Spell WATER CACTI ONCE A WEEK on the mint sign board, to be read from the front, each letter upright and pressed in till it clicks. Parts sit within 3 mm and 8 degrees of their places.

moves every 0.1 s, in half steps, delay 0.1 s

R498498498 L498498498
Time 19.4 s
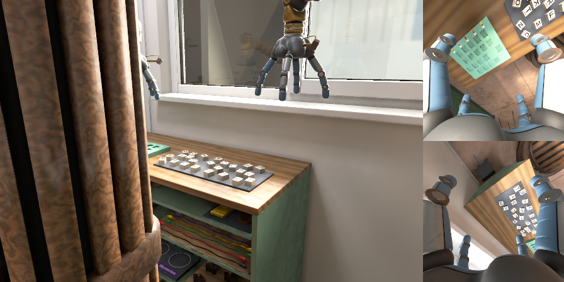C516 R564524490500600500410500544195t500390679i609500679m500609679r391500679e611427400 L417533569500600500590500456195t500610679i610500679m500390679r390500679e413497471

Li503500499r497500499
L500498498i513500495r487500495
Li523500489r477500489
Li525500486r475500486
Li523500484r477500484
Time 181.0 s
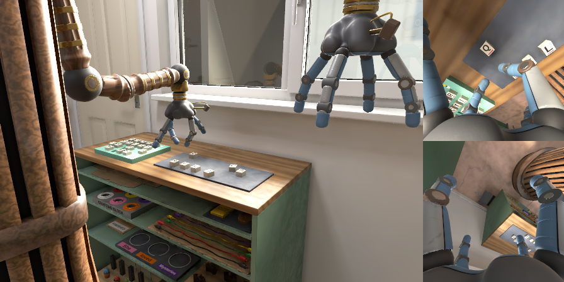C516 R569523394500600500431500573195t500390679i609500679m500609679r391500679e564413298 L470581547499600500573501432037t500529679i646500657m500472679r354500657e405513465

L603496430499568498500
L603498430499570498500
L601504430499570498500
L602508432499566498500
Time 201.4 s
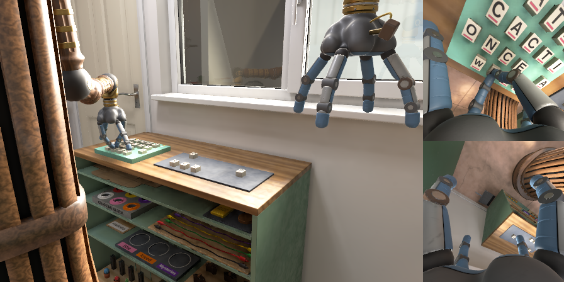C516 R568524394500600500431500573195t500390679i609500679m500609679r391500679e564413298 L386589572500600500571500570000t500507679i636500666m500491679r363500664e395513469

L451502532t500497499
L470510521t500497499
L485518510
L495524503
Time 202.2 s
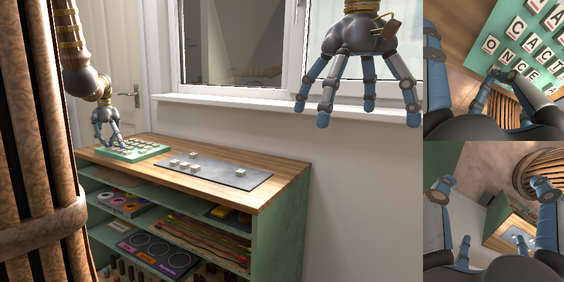C516 R569524393500600500431500573195t500390679i609500679m500609679r391500679e564413298 L377590578500600500571500570000t500507679i639500664m499491679r361500663e398511477

L497500499
L498482505
L496480534
L493488561e532480569
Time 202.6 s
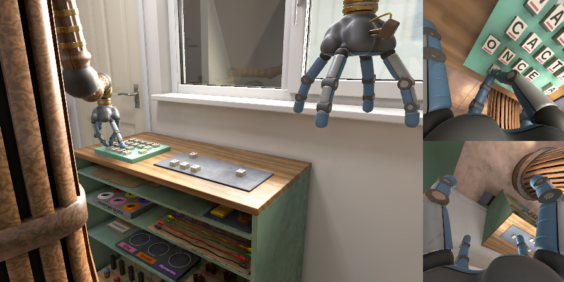C516 R568523394500600500431500573195t500390679i609500679m500609679r391500679e564413298 L377589579500600500571500570000t500507679i639500664m500491680r361500663e398511477

L493496566
L498500558
L494506540
L495512521
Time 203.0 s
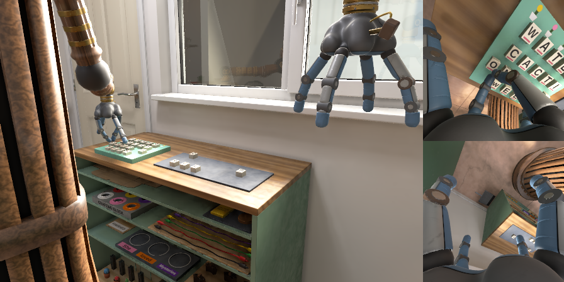C516 R569523394500600500431500573195t500390679i609500679m500609679r391500679e564413298 L376587592500600499571500570000t500507679i639500664m500491680r361500663e403507493

L497520506
L500524500
L499520498
hold
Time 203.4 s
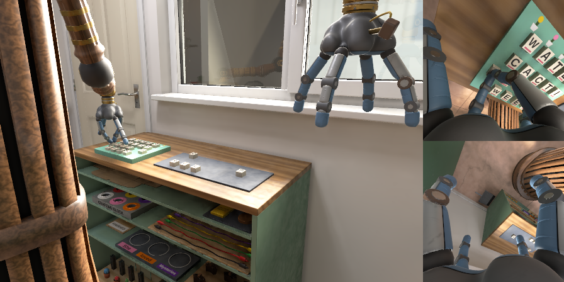C516 R568523394500600500431500573195t500390679i609500679m500609679r391500679e564413298 L376590595500600500571500570000t500507679i639500664m499491679r361500663e403505497

hold
hold
L498500496
L503482494
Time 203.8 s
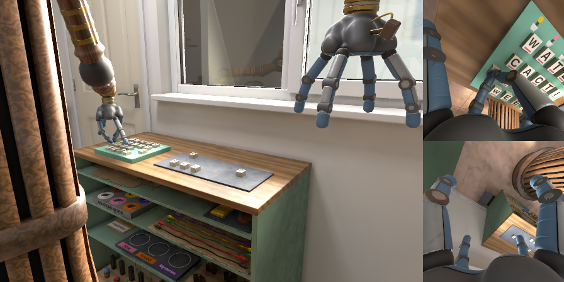C516 R569524394500600500431500573195t500390679i609500679m500609679r391500679e564413298 L376590595500600500571500570000t500507679i639500664m499491679r361500663e404505497

L525480479
L548490462
L540504464
L522512478
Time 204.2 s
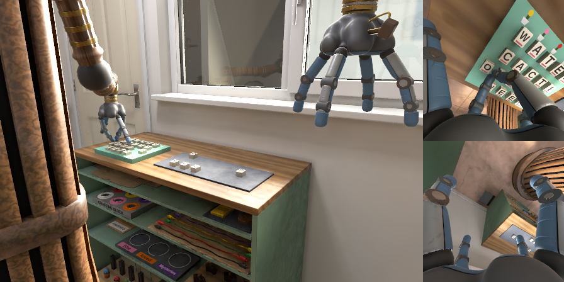C516 R568523394500600500431500573195t500390679i609500679m500609679r391500679e564413298 L382587591500600500571500570000t500507679i639500664m500491680r361500663e404508490

L510522492
L500528500
L496520502
hold
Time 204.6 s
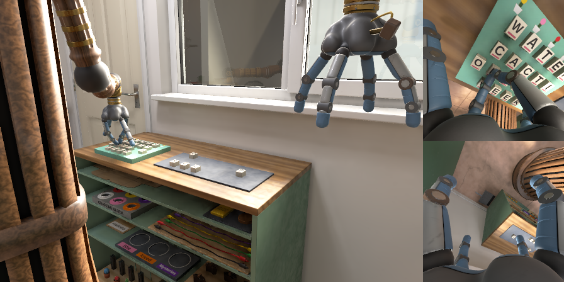C516 R569523394500600500431500573195t500390679i609500679m500609679r391500679e564413298 L385590588500600500571500570000t500507679i639500664m499491679r361500663e404508487

hold
hold
L497500499
L501482497
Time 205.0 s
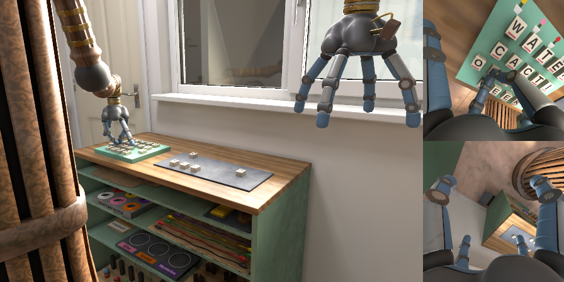C516 R569524394500600500431500573195t500390679i609500679m500609679r391500679e564413298 L385590588500600500571500570000t500507679i639500664m499491679r361500663e404508488

L523480480
L545490461
L540502464
L523510480
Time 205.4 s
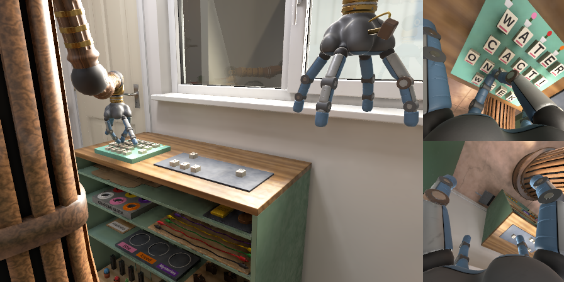C516 R568523394500600500431500573195t500390679i609500679m500609679r391500679e564413298 L390588585500600500571500570000t500507679i639500664m500491680r361500663e402510481

L508522493
L501528502
L498520501
hold
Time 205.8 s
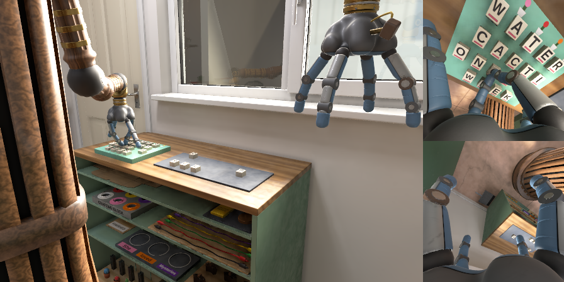C516 R569523394500600500431500573195t500390679i609500679m500609679r391500679e564413298 L394590582500600500571500570000t500507679i639500664m499491679r361500663e402511479

hold
L498500501
L503482496
L525480479
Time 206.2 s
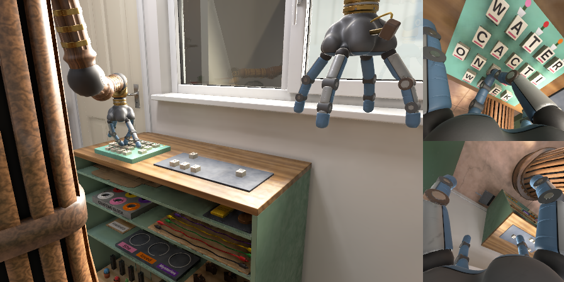C516 R568524394500600500431500573195t500390679i609500679m500609679r391500679e564413298 L394590582500600500571500570000t500507679i639500664m499491680r361500663e402511479

L546490463
L538502465
L522510481
L508522493
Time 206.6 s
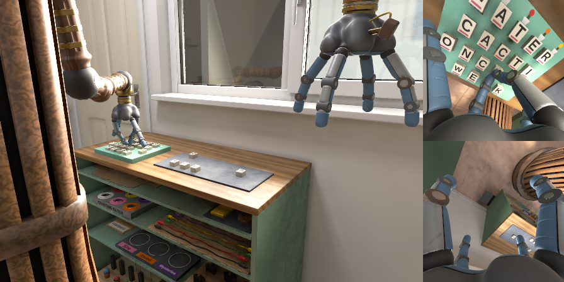C516 R568523394500600500431500573195t500390679i609500679m500609679r391500679e564413298 L401588576500600500571500570000t500507679i639500664m499491680r361500663e399512472

L499530498
L496520502
hold
hold
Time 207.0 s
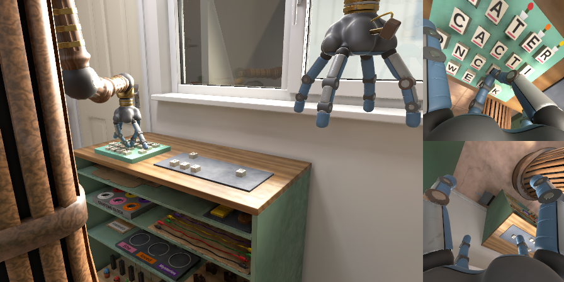C516 R568523393500600500431500573195t500390679i609500679m500609679r391500679e564413298 L403590575500600500571500570000t500507679i639500664m499491679r361500663e399512472

hold
L496498500
L492482498
L480480481
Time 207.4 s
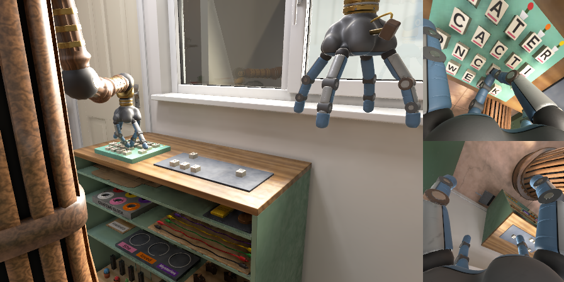C516 R568524394500600500431500573195t500390679i609500679m500609679r391500679e564413298 L403590575500600500571500570000t500507679i639500664m499491680r361500663e399512472

L469490460
L466496455
L471500464
L480506477
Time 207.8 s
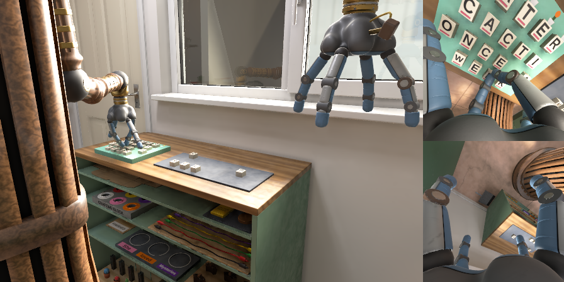C516 R568523394500600500431500573195t500390679i609500679m500609679r391500679e564413298 L397587569500600500571500570000t500507679i639500664m499491680r361500663e394513465

L489514488
L495524496
L497528499
L497520499
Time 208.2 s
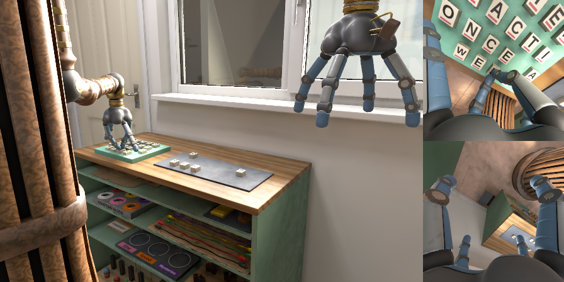C516 R568523394500600500431500573195t500390679i609500679m500609679r391500679e564413298 L395590565500600500571500570000t500507679i639500664m499491679r361500663e391513461

hold
hold
hold
L497500499
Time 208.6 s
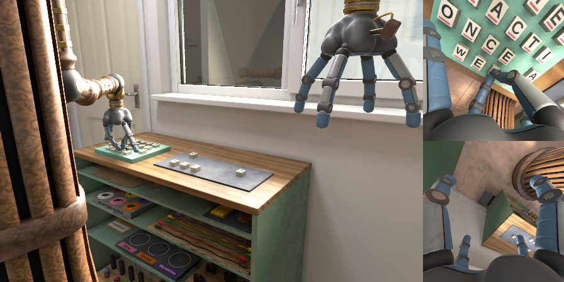C516 R568524393500600500431500573195t500390679i609500679m500609679r391500679e564413298 L395590565500600500571500570000t500507679i639500664m499491679r361500663e392513462

L503482496
L525480479
L546490463
L538504465
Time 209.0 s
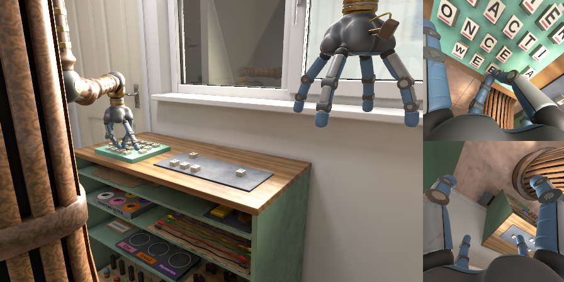C516 R568523394500600500431500573195t500390679i609500679m500609679r391500679e564413298 L398588564500600500571500570000t500507679i639500664m500491680r361500663e390514460

L522512481
L508522493
L502528499
L498520501
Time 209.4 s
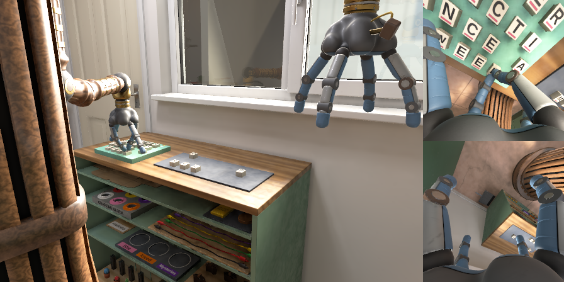C516 R568523393500600500431500573195t500390679i609500679m500609679r391500679e564413298 L404590558500600500571500570000t500507679i639500664m500491679r361500663e388513456

hold
hold
hold
L498500501
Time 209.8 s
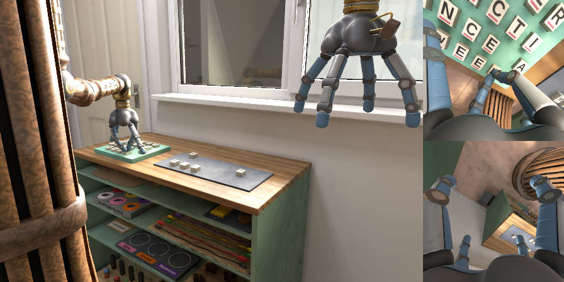C516 R568524394500600500431500573195t500390679i609500679m500609679r391500679e564413298 L404590559500600500571500570000t500507679i639500664m500491679r361500663e388513456

L504482503
L530480509
L557488512
L564496513
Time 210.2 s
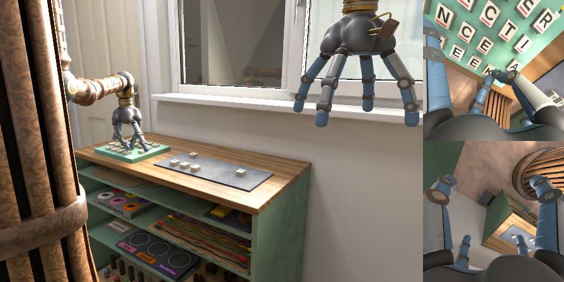C516 R568523394500600500431500573195t500390679i609500679m500609679r391500679e564413298 L409587560500600500571500570000t500507679i639500663m500491680r361500663e389514457

L555500513
L535506510
L518514504
L506522503
